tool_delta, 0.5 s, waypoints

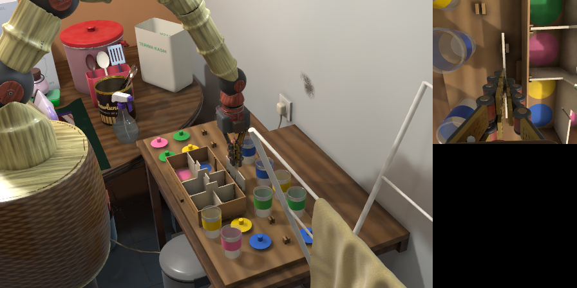R 7 979 1366, 0 100 1, -92 0 -39, 2. Base. Camera 1085, -3 56 83, 100 5 0

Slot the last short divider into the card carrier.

R489516430501500481498 B500500500
